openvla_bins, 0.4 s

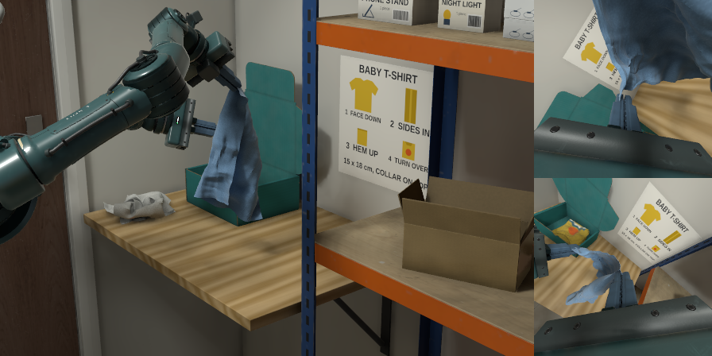R -69 -197 1674, 57 43 70, 79 -52 -33, 2. L -107 -106 1854, 94 19 27, -15 97 -17, 2. Base. Camera 754, -1 -95 -31

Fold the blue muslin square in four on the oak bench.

127 153 118 117 128 126 0 101 125 126 139 103 140 0 128 128 128
